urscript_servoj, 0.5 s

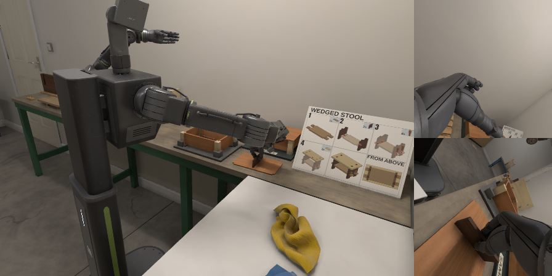R joints 70 43 -88 65 124 -59 -110, 581 -212 34, 31 10 -95, -32 95 -1, 4, tips 12 30 105, 17 46 106, 3 46 105, -8 34 55, -18 33 50. L joints 36 81 11 126 92 -49 105, 436 251 564, 38 -92 -9, -92 -39 1, 81, tips 13 10 103, 18 -89 104, 3 -89 105, -11 -90 102, -24 -88 86. Torso joints 722. Base. Camera -355 -924 617, 60 70 -39, 76 -65 0
servoj([1.2168, 0.7497, -1.5400, 1.1281, 2.1586, -1.0306, -1.9227]) # right
rq_move(242) # right
set_thumb([0.012, 0.030, 0.105]) # right
set_index([0.017, 0.046, 0.106]) # right
set_middle([0.003, 0.046, 0.105]) # right
set_ring([-0.008, 0.034, 0.055]) # right
set_little([-0.018, 0.033, 0.050]) # right
servoj([0.6301, 1.4211, 0.1954, 2.2011, 1.6061, -0.8482, 1.8397]) # left
rq_move(0) # left
set_thumb([0.013, 0.010, 0.103]) # left
set_index([0.018, -0.089, 0.104]) # left
set_middle([0.003, -0.089, 0.105]) # left
set_ring([-0.011, -0.090, 0.102]) # left
set_little([-0.024, -0.088, 0.086]) # left
set_torso([0.722])
set_base([0.000, 0.000, 0.0000])

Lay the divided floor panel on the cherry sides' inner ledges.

servoj([1.2933, 0.7998, -1.5105, 1.2772, 2.1533, -1.0519, -1.7615]) # right
rq_move(255) # right
set_thumb([0.013, 0.040, 0.102]) # right
set_index([0.016, 0.039, 0.104]) # right
set_middle([0.003, 0.044, 0.103]) # right
servoj([0.6281, 1.4187, 0.1995, 2.2014, 1.6057, -0.8510, 1.8393]) # left
